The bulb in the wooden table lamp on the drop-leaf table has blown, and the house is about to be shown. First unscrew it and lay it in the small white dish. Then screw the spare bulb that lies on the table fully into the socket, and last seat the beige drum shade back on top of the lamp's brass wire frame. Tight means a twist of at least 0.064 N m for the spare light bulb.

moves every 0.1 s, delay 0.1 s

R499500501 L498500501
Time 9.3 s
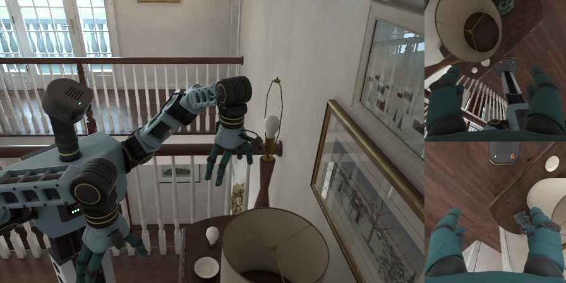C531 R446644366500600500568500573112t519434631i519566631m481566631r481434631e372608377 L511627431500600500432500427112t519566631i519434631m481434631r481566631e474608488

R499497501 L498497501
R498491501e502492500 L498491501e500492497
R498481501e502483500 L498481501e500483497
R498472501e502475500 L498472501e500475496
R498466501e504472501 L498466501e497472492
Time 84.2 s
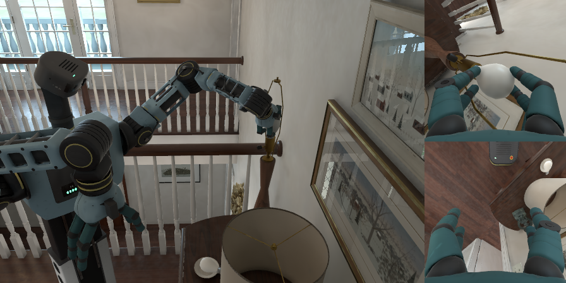C531 R446625366500600500568500573112t519434631i519566631m481566631r481434631e372588377 L553635514536565567531424558044t519529631i519469631m481462631r481532632e479599532

L495500505500528500500t500497499i500507499m500511499r500492498
L494500505500543500500t500493498i500514497m500517498r500486496e475527558
L494499504500554500500t500491498i500517496m500516497r500484496e458523563
L494500504500563500500e442519562
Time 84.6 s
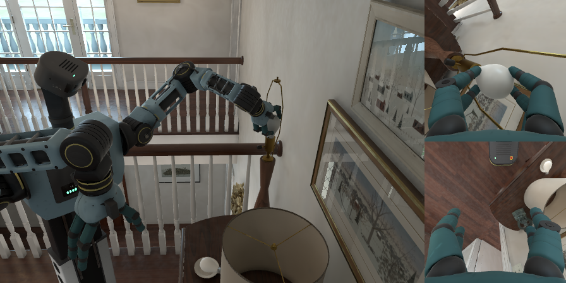C531 R447625366500600500568500573112t519434631i519566631m481566631r481434631e372588377 L553635515558566548551425541041t519528630i519470631m481466631r481530631e471605548

L494500506500566500500t500493498e436523557
L495500506500566500500e443531548
L497500505500562500500e458538537
L499500505500554499500m500512498
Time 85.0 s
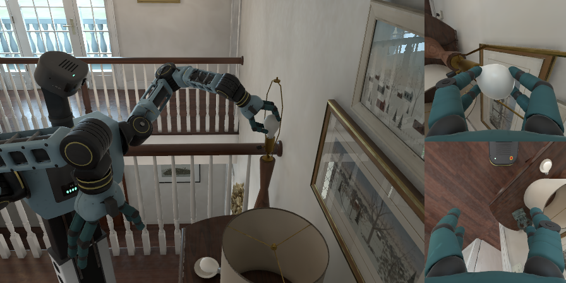C531 R446625367500600500568500573112t519434631i519566631m481566631r481434631e373588377 L552635516575566497566425496041t519528630i519471631m481468630r481531631e452613565

L499499504499542499500
L499499502499525499500
hold
hold
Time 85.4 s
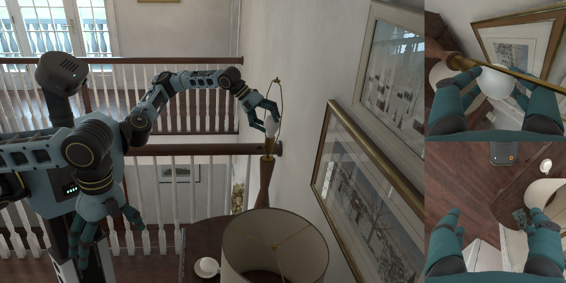C531 R447625367500600500568500573112t519434631i519566631m481566631r481434631e373589377 L553635516569565469560424473041t519529630i519471631m481468630r481531631e449621568

L497498499500501500500
hold
hold
L498499500500499500500t499493499i500512497m500510499r500485497
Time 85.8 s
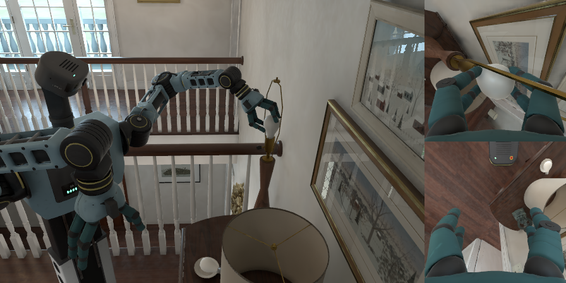C531 R446625366500600500568500573112t519434631i519566631m481566631r481434631e372588377 L552635516569566468560425472041t519528630i519471631m481468631r481531631e450621568

L498499500500497500500t500497500i500506499m500505500r500493499
L497499499500488500500t500501500i500499500m500499500r500501500
L496499497500477500500t500502500i500498500m500498500r500503500
L496499495500462500500t500504500i500496500m500496500r500504500
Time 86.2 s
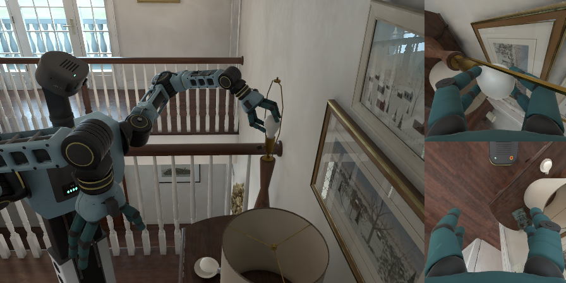C531 R447625367500600500568500573112t519434631i519566631m481566631r481434631e372588377 L553635516571566476563425479045t519531630i519470631m481467631r481533631e449618568

L497499494500449500500t500507500i500492500m500493500r500506500
L498498493500442499500t500508500i500492500m500496500r500506500
L500498493500440498500t499506500i500495500r500503500
L502498495500440498500t499502500
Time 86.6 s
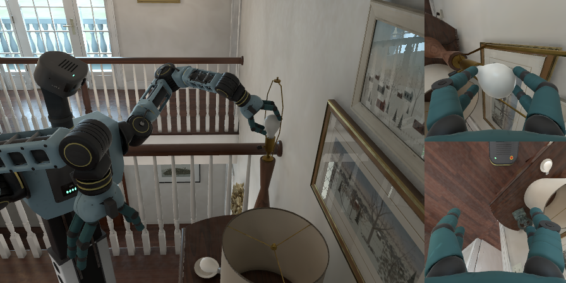C531 R446625366500600500568500573112t519434631i519566631m481566631r481434631e373588377 L552635515572567520565425516060t519539630i519462631m481462631r481539631e460608559

L502500497500441498500r500499500
L502500497500444499500t500499500
L500501495500451499500
L499500494500463499500t500490500i500510500r500491500
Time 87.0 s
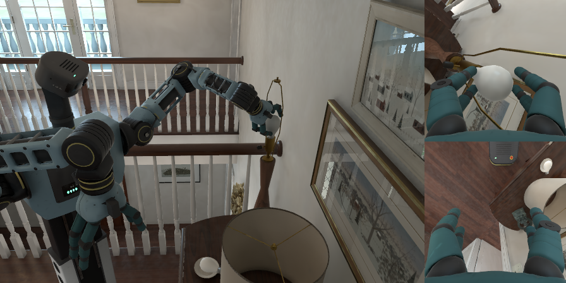C531 R447625366500600500568500573112t519434631i519566631m481566631r481434631e372588377 L553635516547566559541425552060t518539630i519462631m481461631r481538631e475601540

L499501496501478499500t500487500i500512500r500488500
L498500499500495499500t500488500i500512500r500488500
L497499502500511500500t500501500i500502500m500505500r500498500
L496500504500527500500t500498499i500508498m500511499r500492498
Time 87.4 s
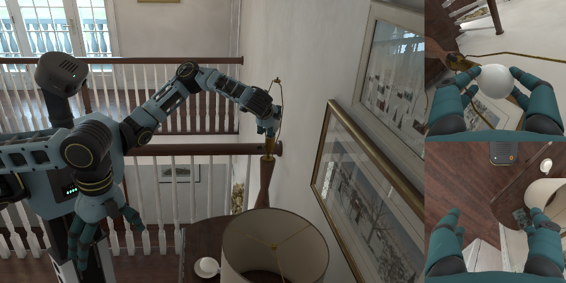C531 R446625366500600500568500573112t519434631i519566631m481566631r481434631e372588377 L553635515538566565533424557044t518529631i519469631m481462631r481532632e478599534

L495500505500541500500t500493498i500515496m500517498r500485496e477526556
L495499504500553500500t500492498i500516496m500516497r500484496e460523563
L494499504500562500500m500515498e444520563
L494500506500566500500e436522558
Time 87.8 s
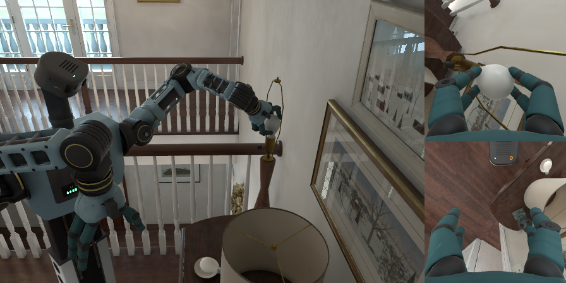C531 R447625366500600500568500573112t519434631i519566631m481566631r481434631e372588377 L553635515565566538557425533041t519528630i519470631m481467631r481530631e467605553

L495500506500567500500e441531550
L497500505499563500500e456537538
L498500504499554499500i500513497m500513498
L499499503499543499500t500495500i500509499m500508499r500488498
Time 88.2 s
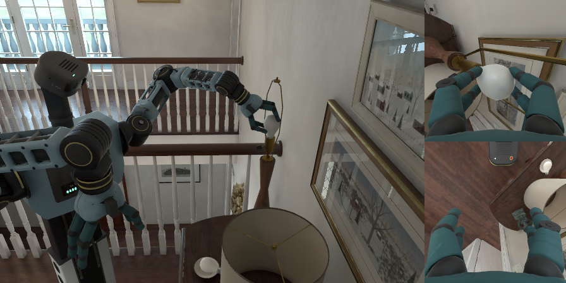C531 R446625367500600500568500573112t519434631i519566631m481566631r481434631e373589377 L552636516573566486565425487041t519529630i519472630m481468631r481532631e450616566

L499499502500526499500t500498500i500502500m500502500r500496500
L499499501500510499500t500501500i500498500m500498500r500501500
L497499498500492500500t500503500i500496500m500496500r500503500
L496499497500477500500t500505500i500493500m500494500r500505500
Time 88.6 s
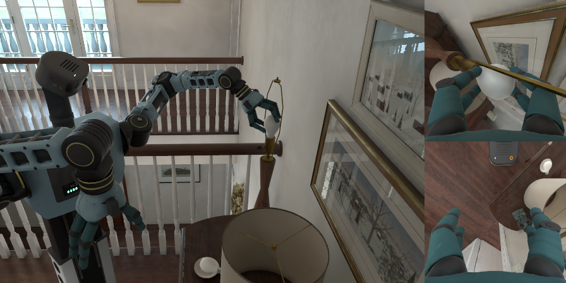C531 R447625367500600500568500573112t519434631i519566631m481566631r481434631e373589377 L553636517570565471560424475045t519531630i519469631m481466631r481534631e449620568

L496498495500460501500t500507500i500491500m500493500r500506500
L497498494500448500500t500507500m500497500r500504500
L499498493500441499500t500504501i500497500r500501500
L501498493500440498500t500501501m500501500e559482459
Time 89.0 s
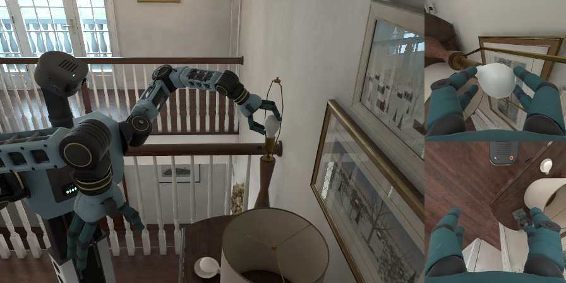C531 R446625366500600500568500573112t519434631i519566631m481566631r481434631e373588377 L552636516574567508566426506061t519539631i519462631m481461631r481538631e455610562

L502499495500440498500e562484450
L502500497500440499500e555478439
L501501497500444499500
L500500495500452499500
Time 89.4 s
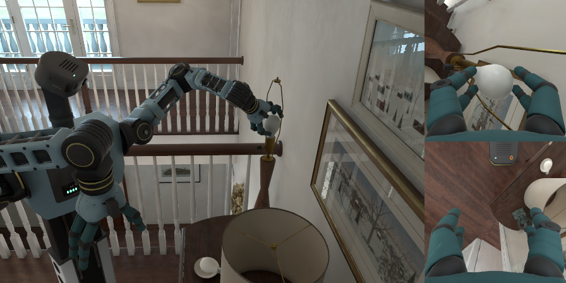C531 R447625367500600500568500573112t519434631i519566631m481566631r481434631e373588377 L553635516553566553548425546060t519539631i519462631m481461631r481538631e473603545

L499500494500465499500t500490500i500511500r500489500
L498500496500480499500t500488500i500512500r500488500
L498500500500496500500t500488500i500512500r500488500
L497500503500512500500t500500499i500501500m500504500r500498499
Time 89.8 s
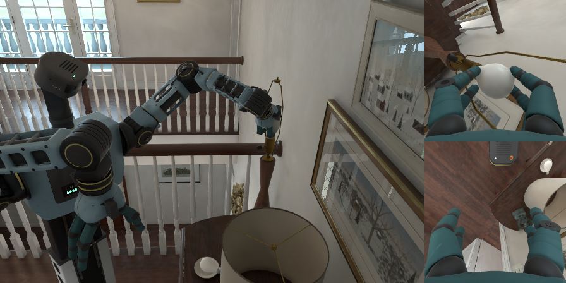C531 R446625366500600500568500573112t519434631i519566631m481566631r481434631e372588377 L553635514536565567531424558043t519529632i519470631m481462631r481531632e479599533

L496500504500527500500t500497499i500507499m500511499r500491498
L495500505500542500500t500493498i500515497m500517498r500485497e477526557
L494499505500551500500t500491498i500517496m500516497r500483496e467533565
L494500504500556500500e457533562
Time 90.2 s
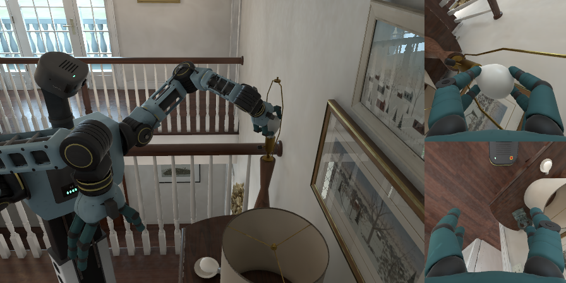C531 R446625366500600500568500573112t519434631i519566631m481566631r481434631e372588377 L553635515558566548551425542041t519528631i519470631m481466631r481530631e472605548

L495500504500557500500t499493498e449526553
L496500505500558500500
L496500506500560500500
L497500505500556500500m500513498r500484496
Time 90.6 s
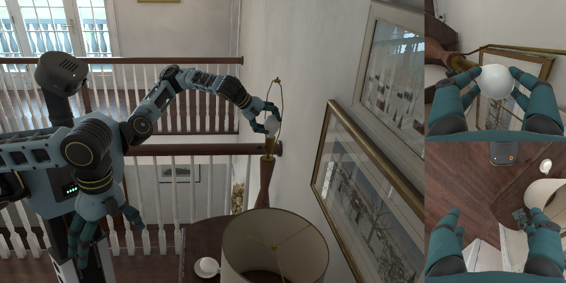C531 R446625367500600500568500573112t519434631i519566631m481566631r481434631e373588377 L552636516575567497566425497041t519529630i519471631m481468630r481531631e455613564

L498499504499548499500i500513497m500511499r500485497
L499499503499534499500t500496500i500506499m500505500r500492499
Lt500499500i500499500m500499500r500499500
L499499500500501499500t500502500i500497500m500497500r500502500
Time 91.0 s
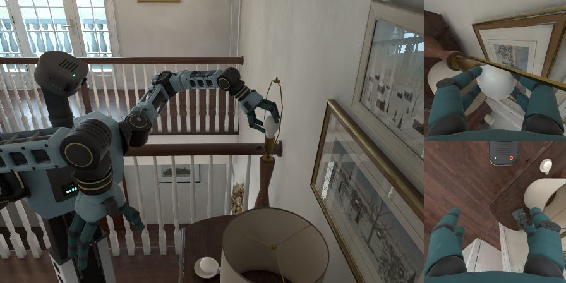C531 R447625367500600500568500573112t519434631i519566631m481566631r481434631e373588377 L552636516569566470560425474043t519530631i519471631m481467631r481532631e450621568

L497499498500485500500t500504500i500496500m500495500r500504500
L496499496500468500500t500508500i500492500m500493500r500506500
L496498495500453500500t500508500i500491500m500495500r500506500
L498498494500444500500i500495500m500499500r500503500
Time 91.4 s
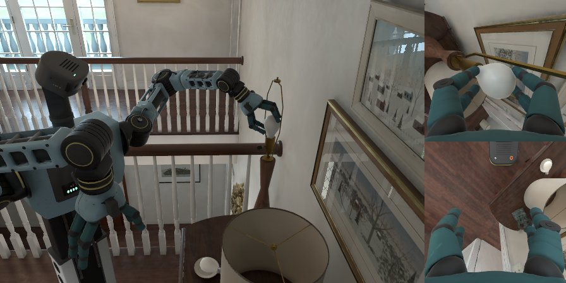C531 R446625366500600500568500573112t519434631i519566631m481566631r481434631e372588377 L552636516574566489566425490057t519537631i519464631m481461631r481537631e451615566

L500497494500441499500t500501500
L502498494500442498500e564492458
L502499497500443498500e558485449
L502500499500444499500
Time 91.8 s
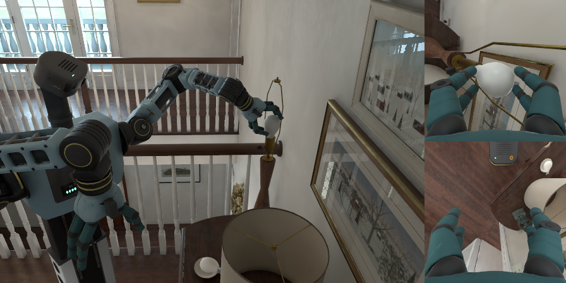C531 R447625366500600500568500573112t519434631i519566631m481566631r481434631e373588377 L553635515566566536558425531060t519538631i519462631m481462631r481538631e468609554

L500500498500449499500
L499500495500456499500t500499500i500501500r500499500
L498500494500469499500t500488500i500512500m500501500r500488500
hold
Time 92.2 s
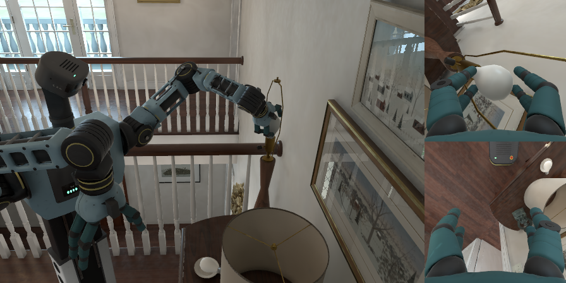C531 R446625366500600500568500573112t519434631i519566631m481566631r481434631e372588377 L553636515539566565534424556055t519535631i519464631m481461631r481536631e478600535

L498500500500502500500t500488500i500512500r500488500
L497500503500521500500t500501500i500501500m500505500r500497499e489508527
L495500505500538500500t499498499i500507498m500512499r500491498
L495500505500551500500t499494498i500515496m500517498r500485496e464523562
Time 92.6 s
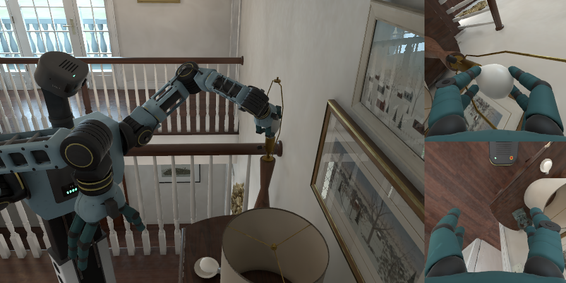C531 R446625366500600500568500573112t519434631i519566631m481566631r481434631e372588377 L553635515547566559541425551043t519529631i519469631m481465631r481531631e476602541

L495500504500556500500t500492498i500516496m500516497r500484496e454523561
L495500504500554500500e449518552
L495500503500545500500r500484496
L496500502500529499500m500514498
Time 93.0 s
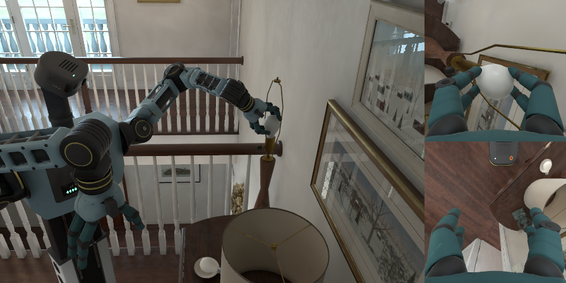C531 R446625367500600500568500573112t519434631i519566631m481566631r481434631e372588377 L553636516572566522563425520040t519527630i519471631m481467631r481531631e461609559

Li500514497
Li500513497r500484496
hold
Lr500483496
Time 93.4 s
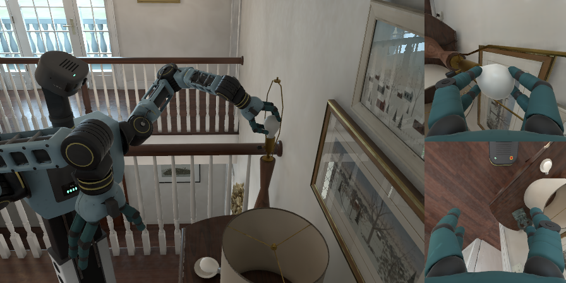C531 R447625366500600500568500573112t519434631i519566631m481566631r481434631e373588377 L552636516575565513564424511040t519528630i519471630m481467631r481531631e457610562

L498499500t499494499i500512498m500512499r500485497
L498499500500505500500t499496499i500509498m500510499r500487497
L498499501500512500500i500508499m500508499r500489498
L498499501500517500500t500497499i500507499m500507499r500490498
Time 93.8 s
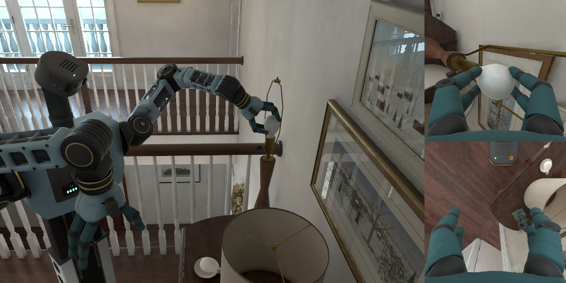C531 R447625367500600500568500573112t519434631i519566631m481566631r481434631e372588377 L552636516575566510565425508041t519528630i519471630m481467631r481531631e456611562

L498499502500520500500i500506499m500506499r500490498
L498499502500521500500t500497500i500505499m500505499r500491498
L498499501500522499500
L498499501500522499500t500498500
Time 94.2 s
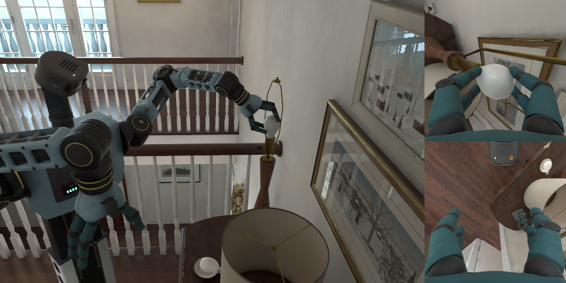C531 R446625367500600500568500573112t519434631i519566631m481566631r481434631e372588377 L552636516575566492566425493042t519529631i519471631m481467631r481532631e451614565

L498499501500522499500i500504500r500491499
L498499501500521500500m500504500r500492499
L498499502500521500500
L498499501500516500500r500491498
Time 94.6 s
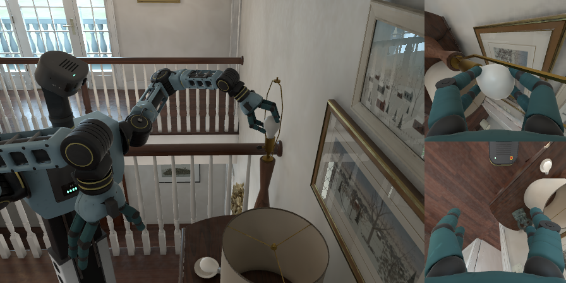C531 R446625367500600500568500573112t519434631i519566631m481566631r481434631e373588377 L552636516571566475562425478042t519529631i519470631m481466631r481532631e449619568

hold
hold
hold
hold
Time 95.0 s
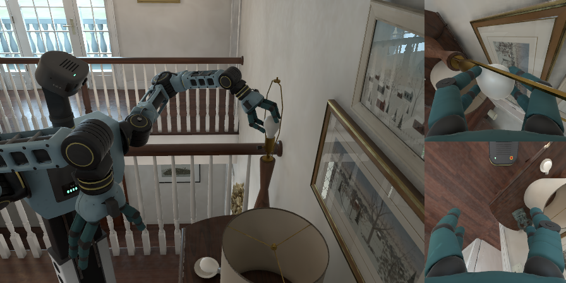C531 R447625367500600500568500573112t519434631i519566631m481566631r481434631e372588377 L552636516569566469560425473042t519529631i519470631m481466631r481532631e449620568

Li500504499r500493499
L498500499500497500500t500499500i500502500m500502500r500497500
L497500498500487500500t500501500i500499500m500499500r500501500
L497500496500474500500t500503500i500497500m500497500r500503500
L496500494500457500500t500505500i500495500m500495500r500504500
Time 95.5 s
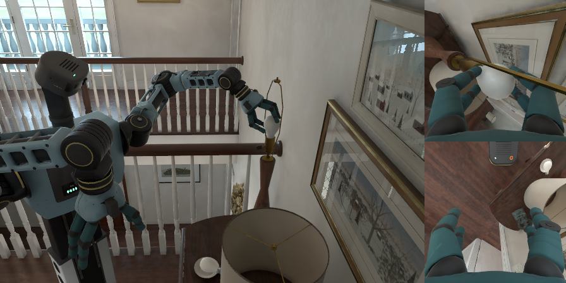C531 R447625367500600500568500573112t519434631i519566631m481566631r481434631e372588377 L552636516571566477563425479046t519531631i519469631m481466631r481534631e449618567

L497499492500445499500t500507500i500492500r500506500
L498498492500437498500t499507500m500498500
L501497493500436497500t499506500i500496500r500503500
L502498495500441498500t499502500r500500499
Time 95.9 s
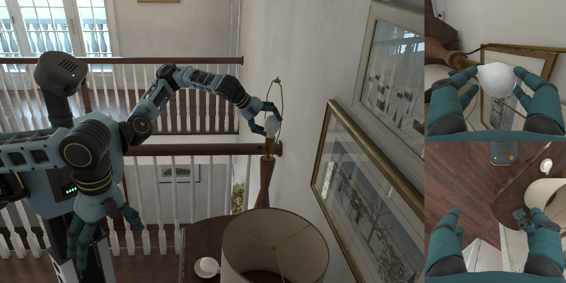C531 R446625366500600500568500573112t519434631i519566631m481566631r481434631e373588377 L552636515571566524563425520061t519539631i519462631m481462631r481539631e462608558

L502500497500450499500t500495500i500505500m500505500r500495500
L500500498500467499500t500488500i500512500m500512500r500488500
Lt500488500i500512500m500512500r500488500
Lt500489500i500507500m500499500r500488500
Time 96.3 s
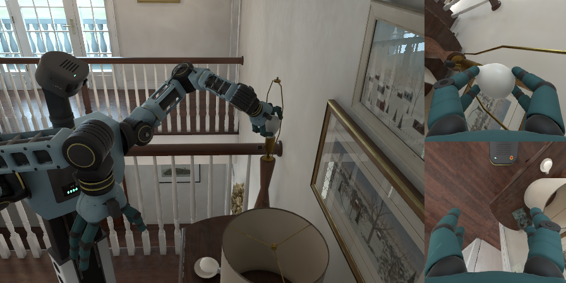C531 R447625366500600500568500573112t519434631i519566631m481566631r481434631e372588377 L553636515554566553547425546047t518532631i519468631m481468631r481531631e473603545

Lt500498499i500505499m500505499r500497499
Lt500495499i500513497m500513497r500491498
Lt500492498i500519495m500520495r500486496
Lm500518496
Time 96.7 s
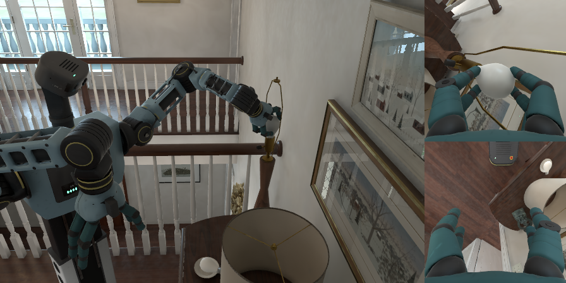C531 R447625367500600500568500573112t519434631i519566631m481566631r481434631e372588377 L553636515554566553547425546045t519531631i519470631m481469631r481530631e474603544

Li500516496m500516496
L496498501500504500500t500493498i500513497m500513497r500488497
L495498502500511500500t500494499i500511498m500511498r500490498
L495498502500517500500t500495499i500510498m500510498r500491498
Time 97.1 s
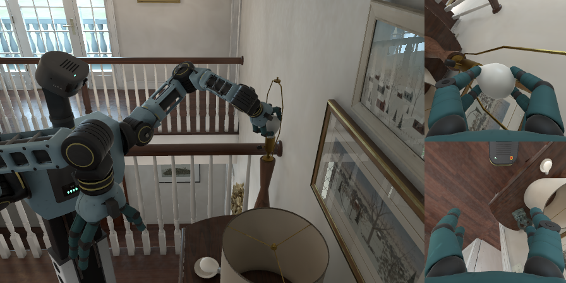C531 R447625366500600500568500573112t519434631i519566631m481566631r481434631e372588377 L553636515555566551549425544044t519530631i519470631m481470631r481530631e473604546

L494498503500521499500t500496499i500509498m500509498r500492498
L495498503500523499500i500508498m500508498
L495498502500524499500m500508499r500493499
L495498502500524500500t500497500i500508499
